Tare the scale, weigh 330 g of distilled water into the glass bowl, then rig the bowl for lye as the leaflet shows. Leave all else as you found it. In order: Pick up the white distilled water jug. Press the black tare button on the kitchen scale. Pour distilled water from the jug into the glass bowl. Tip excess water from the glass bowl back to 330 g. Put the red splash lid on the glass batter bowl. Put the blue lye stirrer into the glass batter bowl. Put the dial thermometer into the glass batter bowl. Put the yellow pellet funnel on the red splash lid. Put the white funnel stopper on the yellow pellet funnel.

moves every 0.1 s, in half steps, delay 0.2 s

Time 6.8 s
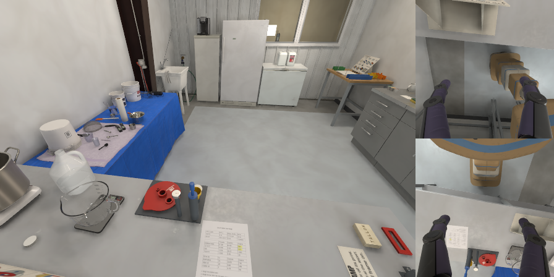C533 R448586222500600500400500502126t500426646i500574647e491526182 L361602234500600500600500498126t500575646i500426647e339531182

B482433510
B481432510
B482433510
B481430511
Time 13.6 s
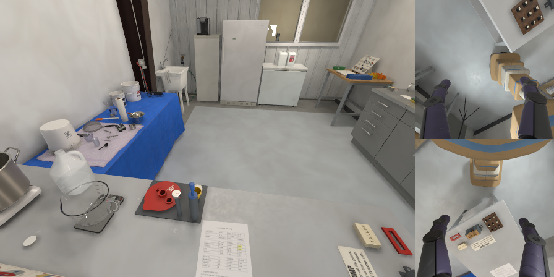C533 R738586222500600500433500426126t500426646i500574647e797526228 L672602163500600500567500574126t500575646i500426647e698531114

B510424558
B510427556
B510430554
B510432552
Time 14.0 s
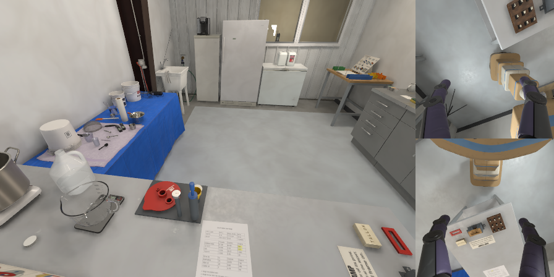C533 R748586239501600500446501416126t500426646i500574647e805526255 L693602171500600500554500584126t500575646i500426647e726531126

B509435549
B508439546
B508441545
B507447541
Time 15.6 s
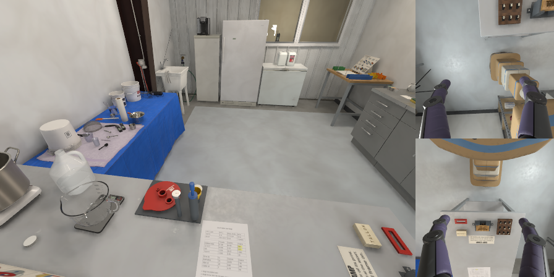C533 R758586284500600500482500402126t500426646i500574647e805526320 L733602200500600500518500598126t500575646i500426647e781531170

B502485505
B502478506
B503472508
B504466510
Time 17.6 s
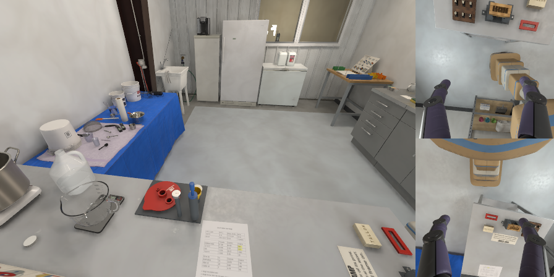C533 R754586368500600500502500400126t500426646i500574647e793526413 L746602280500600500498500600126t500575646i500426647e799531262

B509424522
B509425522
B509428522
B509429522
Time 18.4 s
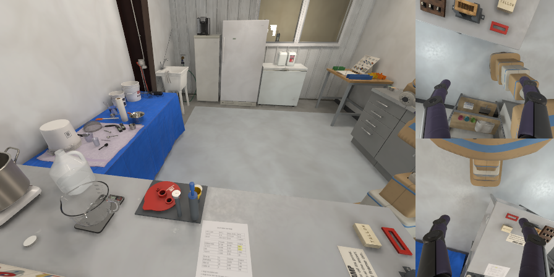C533 R743586419500600500515500401126t500426646i500574647e776526469 L747602331500600500485500599126t500575646i500426647e802531319

B506447516
B506453514
B505457513
B504462511
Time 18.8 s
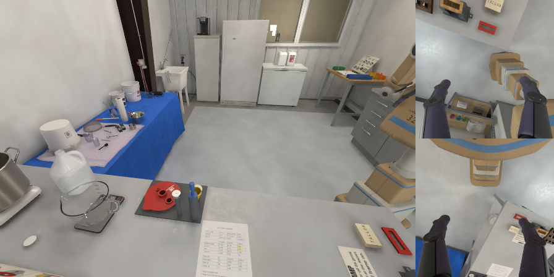C533 R737586439500600500520500402126t500426646i500574647e767526490 L745602351500600500480500598126t500575646i500426647e800531342

B504468510
B503473508
B502479506
B502485504
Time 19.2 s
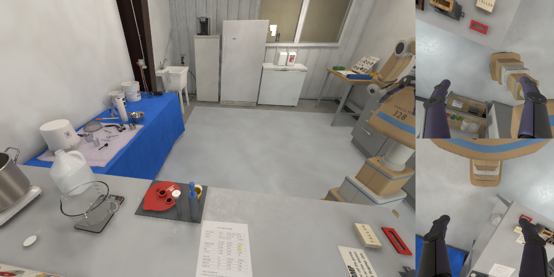C533 R732586452500600500523500403126t500426646i500574647e761526504 L743602365500600500477500597126t500575646i500426647e799531357

B501491503
hold
B502499500
B504499499
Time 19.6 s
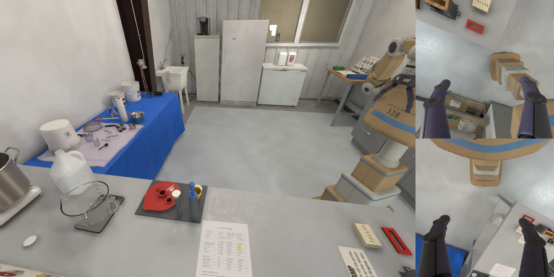C533 R730586458500600500524500403126t500426646i500574647e758526510 L742602371500600500476500597126t500575646i500426647e798531364

B506499498
B509498497
B512497496
B514496495
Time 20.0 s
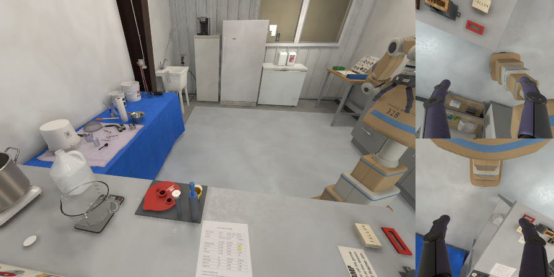C533 R729586457500600501524500403126t500426646i500574647e757526510 L741602370500600500476500597126t500575646i500426647e796531364

B516496495
B519495494
B522495493
B524494493
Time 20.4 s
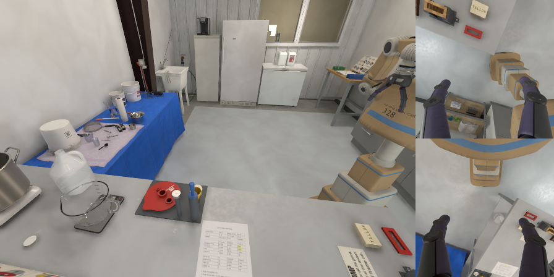C533 R723586459500600500523500403126t500426646i500574647e751526511 L733602371500600500477500597126t500575646i500426647e789531364

B525493492
B528492491
B530492491
B532492491
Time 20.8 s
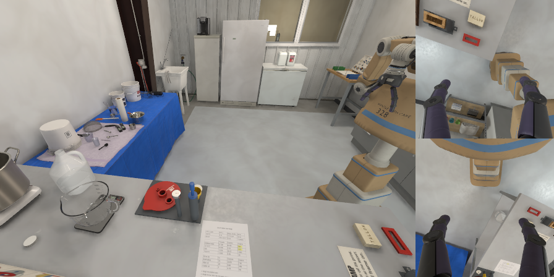C533 R713586460500600500521500402126t500426646i500574647e742526512 L721602373500600500479500598126t500575646i500426647e777531364

B534491490
B536490489
B538490488
B539489487
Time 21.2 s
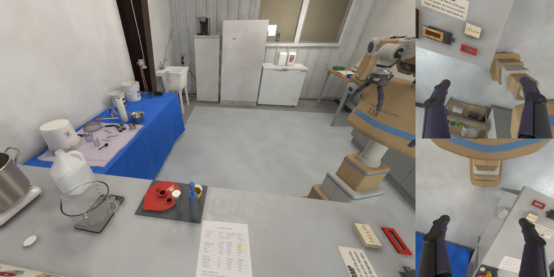C533 R699586463500600500518500402126t500426646i500574647e730526514 L705602375500600500482500598126t500575646i500426647e760531365

B542488487
B543489487
B545488486
B546487486
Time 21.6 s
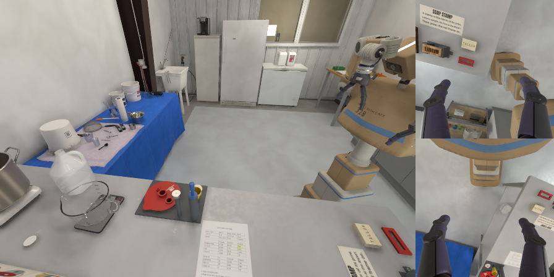C533 R681586467500600500515500401126t500426646i500574647e714526517 L685602379500600500485500599126t500575646i500426647e740531367

B547487485
B549487485
B550487485
B550486484
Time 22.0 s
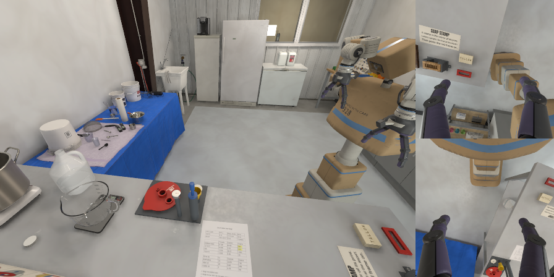C533 R662586472500600500511500401126t500426646i500574647e697526521 L662602384500600500489500599126t500575646i500426647e716531370

B550486484
B552486484
B552486484
B553485483
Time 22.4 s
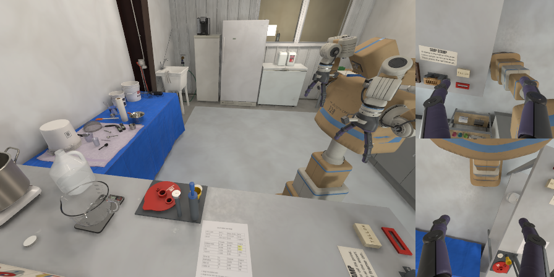C533 R641586479500600500506500400126t500426646i500574647e678526526 L636602391500600500494500600126t500575646i500426647e690531375

B552486484
B553486484
B553486484
B552485484
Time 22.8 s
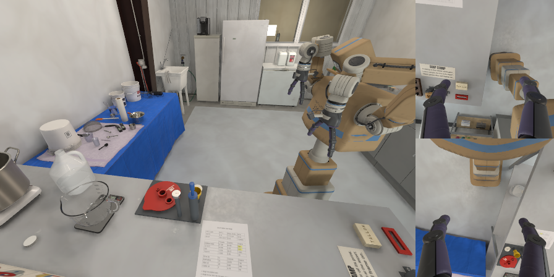C533 R618586487500600500502500400126t500426646i500574647e658526532 L610602400500600500498500600126t500575646i500426647e663531381

B552485484
B552486484
B553486483
B551486484
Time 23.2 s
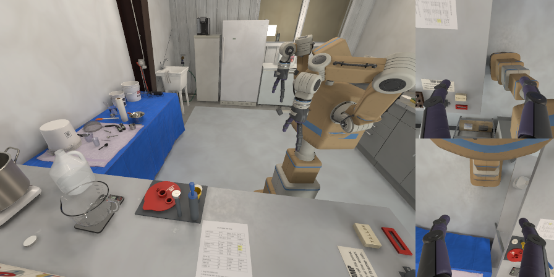C533 R597586496500600500497500400126t500426646i500574647e638526539 L585602409500600500503500600126t500575646i500426647e637531388

B550486484
B550486485
B549487485
B548487485
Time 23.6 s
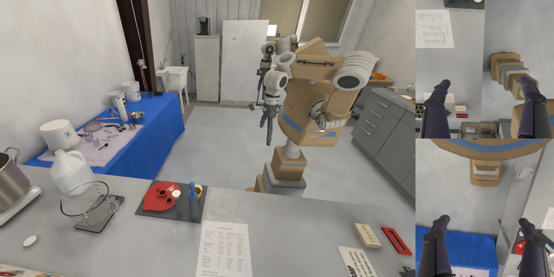C533 R576586506500600500492500400126t500426646i500574647e619526547 L560602420500600500508500600126t500575646i500426647e611531396

B547487485
B545488486
B544488487
B543488487
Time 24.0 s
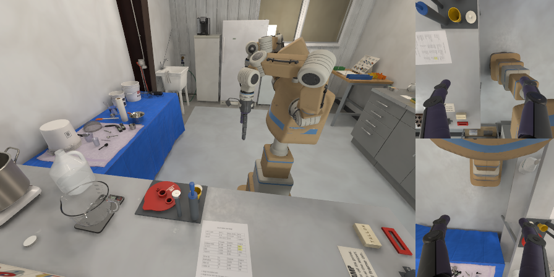C533 R557586516500600500488500401126t500426646i500574647e602526556 L537602431500600500512500599126t500575646i500426647e587531405

B540489487
B539490487
B538490488
B536490489
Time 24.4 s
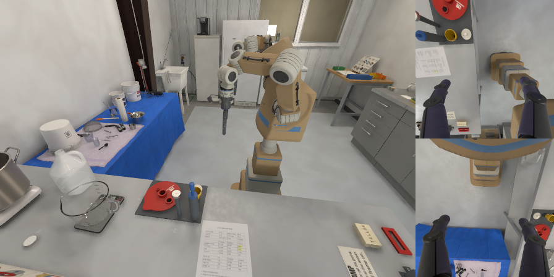C533 R540586526500600500484500401126t500426646i500574647e587526563 L517602441500600500516500599126t500575646i500426647e566531413

B533491490
B532491490
B530492491
B527493492
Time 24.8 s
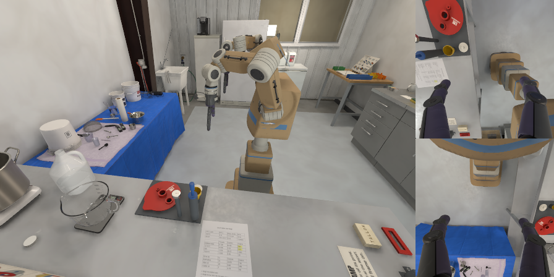C533 R527586534500600500481500402126t500426646i500574647e575526571 L501602451500600500519500598126t500575646i500426647e549531421

B525493492
B523494493
B521495494
B518495495
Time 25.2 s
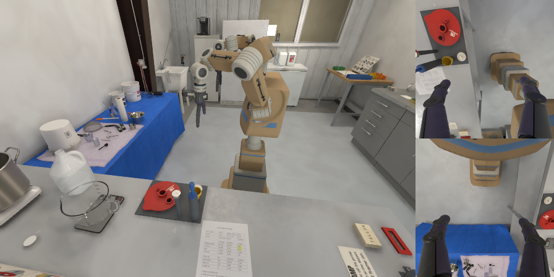C533 R516586541500600500479500402126t500426646i500574647e565526576 L488602458500600500521500598126t500575646i500426647e536531427

B515496495
B513497496
B511497496
B508498497
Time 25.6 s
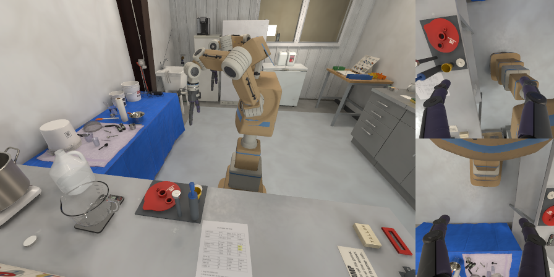C533 R510586546500600500477500403126t500426646i500574647e559526580 L480602464500600500523500597126t500575646i500426647e527531432

B506499498
hold
hold
hold
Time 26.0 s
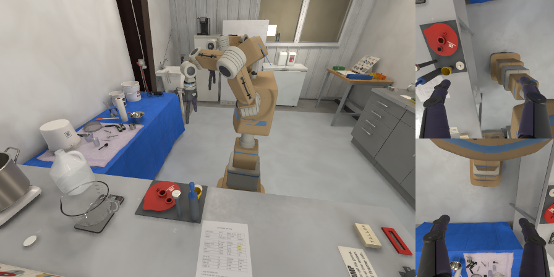C533 R506586549500600500476500403126t500426646i500574647e556526582 L476602466500600500524500597126t500575646i500426647e523531434

hold
hold
hold
B501500500
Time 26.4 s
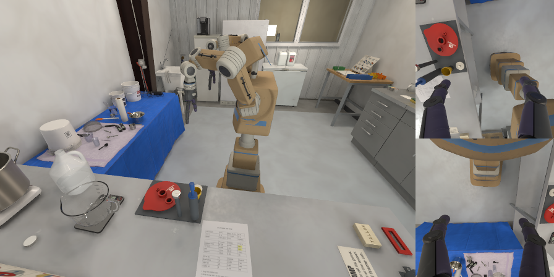C533 R506586548500600500476500403126t500426646i500574647e556526582 L476602466500600500524500597126t500575646i500426647e522531434

B503501499
B506503497
B510504495
B514505493
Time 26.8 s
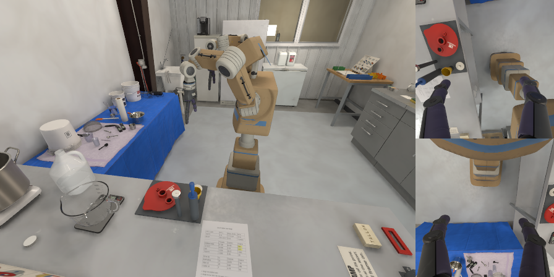C533 R506586549500600500476500403126t500426646i500574647e555526582 L476602466500600500524500597126t500575646i500426647e522531434

B516506492
B520508491
B524510489
B526511488
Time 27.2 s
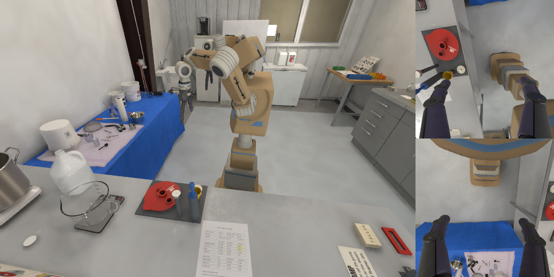C533 R500586549500600500474500403126t500426646i500574647e550526582 L469602467500600500526500597126t500575646i500426647e514531435

B529511486
B532512485
B536514483
B538515483
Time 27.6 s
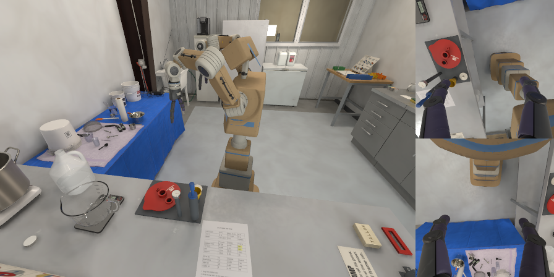C533 R490586550500600500471500404126t500426646i500574647e541526581 L455603469500600500529500596126t500575646i500426647e500531435

B541515481
B543516480
B544517479
B547518478
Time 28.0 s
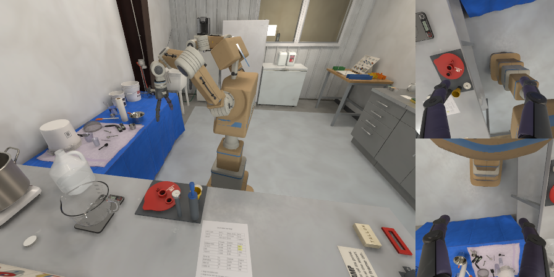C533 R475586552500600500466500406126t500426646i500574647e527526581 L436602474500600500534500594126t500575646i500426647e478531437

B548518478
B548519478
B551520476
B551519476
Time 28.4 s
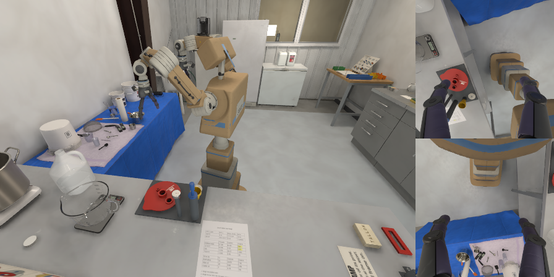C533 R456586556500600500461500408126t500426646i500574647e510526582 L413603480500600500539500592126t500575646i500426647e453531441

B552519476
B552520475
B552520476
B553520476
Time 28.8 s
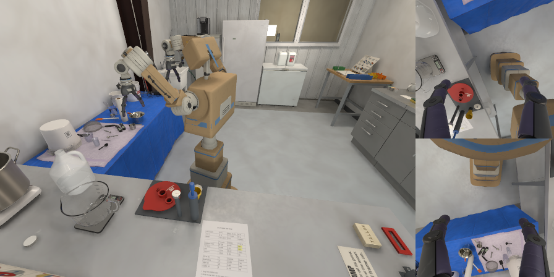C533 R435586562500600500454500411126t500426646i500574647e491526584 L387602489500600500546500589126t500575646i500426647e424531447

B552520476
B552520475
B550519476
B550519477
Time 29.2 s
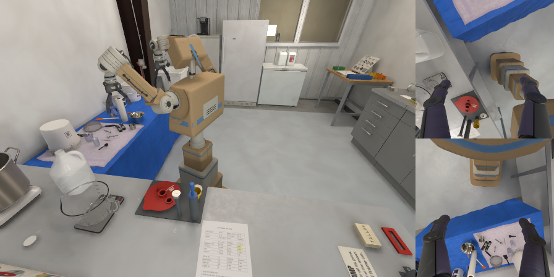C533 R415586569500600500448500415126t500426646i500574647e472526587 L361602500500600500552500585126t500575646i500426647e396531455

B549518477
B548518478
B546518478
B544517479
